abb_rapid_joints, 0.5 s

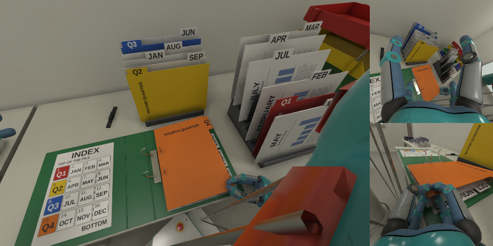R joints -12 29 -70 47 34 72 119, 136 -230 755, 79 60 -11, 41 -66 -63, 4, tips 0 -8 123, 9 0 123, 0 9 123, -9 0 124. L joints 23 43 -41 101 -63 30 -72, 450 90 1075, 31 -93 -18, 6 -17 98, 126, tips 0 73 123, 73 0 123, 0 -73 123, -73 0 123. Torso joints 627. Base. Head -40 52. Camera 133 -48 1214, 47 -40 -79, -64 -77 0
T_ROB_R: MoveAbsJ [-12.5,29.0,-70.3,47.0,33.8,71.5,118.9], vmax, fine, tool0;
T_ROB_R: g_MoveTo 4.5;
T_ROB_R: Set_thumb [0.0,-8.5,123.1];
T_ROB_R: Set_index [8.6,0.0,123.3];
T_ROB_R: Set_middle [0.0,9.4,123.2];
T_ROB_R: Set_ring [-8.8,0.0,123.7];
T_ROB_L: MoveAbsJ [23.0,43.2,-40.7,101.5,-63.1,29.7,-72.0], vmax, fine, tool0;
T_ROB_L: g_MoveTo 126.1;
T_ROB_L: Set_thumb [0.0,72.7,123.1];
T_ROB_L: Set_index [72.8,0.0,123.1];
T_ROB_L: Set_middle [0.0,-72.8,123.1];
T_ROB_L: Set_ring [-72.8,0.0,123.1];
Set_torso [626.8];
Set_base [0.0,0.0,0.0];
Set_head [-40.0,51.9];

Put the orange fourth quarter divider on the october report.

T_ROB_R: MoveAbsJ [-12.5,28.9,-70.2,47.0,33.8,71.6,118.8], vmax, fine, tool0;
T_ROB_R: g_MoveTo 12.2;
T_ROB_R: Set_thumb [0.0,-12.3,121.8];
T_ROB_R: Set_index [12.4,0.0,121.9];
T_ROB_R: Set_middle [0.0,13.3,121.9];
T_ROB_R: Set_ring [-12.3,0.0,122.5];
